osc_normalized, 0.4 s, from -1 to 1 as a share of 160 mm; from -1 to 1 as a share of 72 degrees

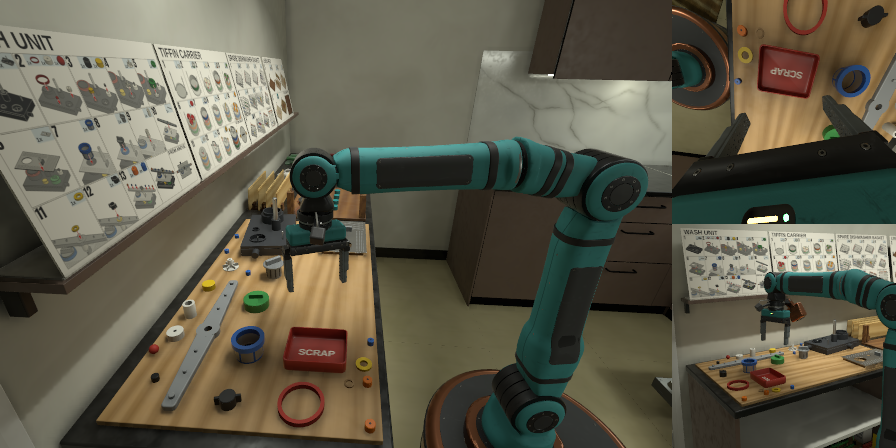R 617 55 180, -3 8 -100, 94 34 0, 102. Camera 574 646 579, 1 -91 -42, -100 -2 2

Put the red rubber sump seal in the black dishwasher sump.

[0.058, 0.476, -0.363, 0.027, -0.001, -0.374, -0.85]
